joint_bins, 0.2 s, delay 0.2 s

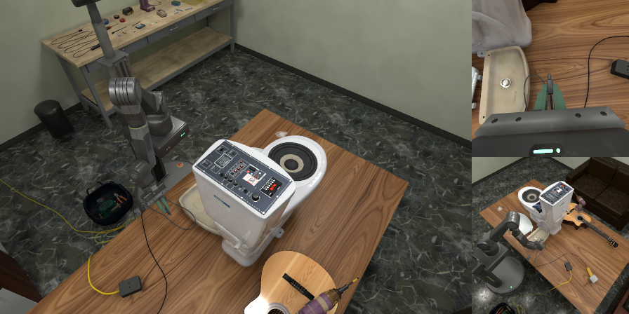R joints 53 52 112 -67 -26 26, 417 -371 196, 57 -9 -82, -15 -99 0, 10. Torso joints 512. Camera 1033 -745 1351, -34 55 -77, 85 53 1

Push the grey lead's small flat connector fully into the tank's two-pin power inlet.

128 127 128 127 128 129 0 127
